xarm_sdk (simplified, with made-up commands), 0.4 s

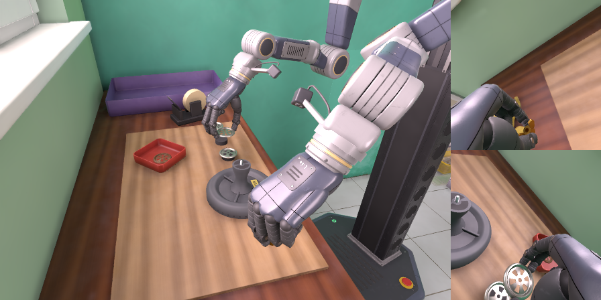R 516 -176 103, 0 0 -100, 100 6 0, 45, tips 15 16 124, 24 77 125, 6 75 125, -10 42 57, -22 42 51. L 645 214 146, 0 0 -100, -100 8 0, 0, tips 15 -37 124, 16 -58 125, 7 -45 63, -10 -43 56, -22 -42 51. Base. Camera 841 435 477, -40 -74 -54, -88 48 -1
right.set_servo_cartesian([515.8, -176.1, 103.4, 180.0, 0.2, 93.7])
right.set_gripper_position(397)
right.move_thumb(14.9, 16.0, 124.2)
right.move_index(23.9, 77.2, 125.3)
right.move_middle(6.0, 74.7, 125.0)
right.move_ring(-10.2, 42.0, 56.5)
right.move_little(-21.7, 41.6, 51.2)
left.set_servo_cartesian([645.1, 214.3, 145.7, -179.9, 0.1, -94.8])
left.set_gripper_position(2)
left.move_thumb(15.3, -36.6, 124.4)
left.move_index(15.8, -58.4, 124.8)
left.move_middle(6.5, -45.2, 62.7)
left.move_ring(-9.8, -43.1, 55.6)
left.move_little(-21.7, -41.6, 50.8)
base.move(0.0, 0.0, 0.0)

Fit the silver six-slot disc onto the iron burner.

right.set_servo_cartesian([550.8, -87.9, 127.9, 180.0, 0.0, 98.7])
right.set_gripper_position(265)
right.move_thumb(15.8, 23.6, 123.5)
right.move_index(22.9, 72.8, 125.3)
right.move_middle(6.0, 71.5, 124.8)
right.move_ring(-10.5, 42.0, 56.5)
right.move_little(-21.0, 40.7, 51.9)
left.set_servo_cartesian([644.8, 214.2, 146.0, -179.8, 0.0, -94.8])
left.set_gripper_position(0)
left.move_thumb(16.2, -51.3, 119.6)
left.move_index(17.7, -44.5, 119.3)
left.move_middle(6.5, -45.2, 62.6)
left.move_ring(-9.9, -43.3, 55.2)
left.move_little(-21.0, -40.7, 51.5)
base.move(0.1, 0.0, 0.0)
